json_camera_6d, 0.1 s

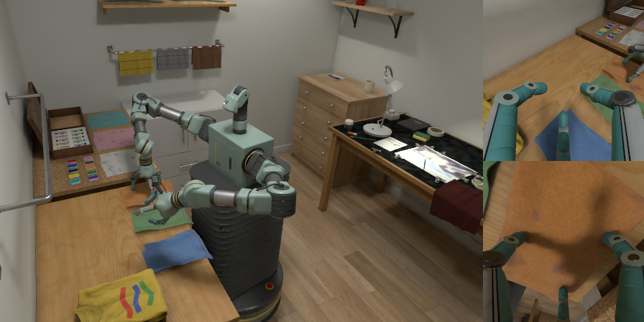R -454 139 1721, -5 86 51, -46 -47 76, 130, tips 0 -73 147, 64 37 147, -63 36 147. L -344 182 1270, -82 31 48, 2 -82 57, 59, tips 0 38 146, 33 -19 146, -32 -19 146. Base. Camera 1822, 4 -86 -50
{"right": {"position": [-0.454, 0.139, 1.721], "rotation": [-0.889, 0.194, -0.416, -0.456, -0.469, 0.756], "gripper": 0.130, "thumb": [0.000, -0.073, 0.147], "index": [0.064, 0.037, 0.147], "middle": [-0.063, 0.036, 0.147]}, "left": {"position": [-0.344, 0.182, 1.270], "rotation": [-0.569, -0.484, -0.665, 0.023, -0.818, 0.575], "gripper": 0.059, "thumb": [0.000, 0.038, 0.146], "index": [0.033, -0.019, 0.146], "middle": [-0.032, -0.019, 0.146]}, "base": [0.000, 0.000, 0.000]}

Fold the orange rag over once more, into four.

{"right": {"position": [-0.452, 0.140, 1.723], "rotation": [-0.889, 0.196, -0.413, -0.455, -0.470, 0.757], "gripper": 0.129, "thumb": [0.000, -0.072, 0.147], "index": [0.062, 0.036, 0.147], "middle": [-0.064, 0.036, 0.147]}, "left": {"position": [-0.344, 0.183, 1.270], "rotation": [-0.569, -0.483, -0.666, 0.023, -0.818, 0.574], "gripper": 0.059, "thumb": [0.000, 0.038, 0.146], "index": [0.033, -0.019, 0.146], "middle": [-0.032, -0.019, 0.146]}, "base": [0.000, 0.000, 0.000]}
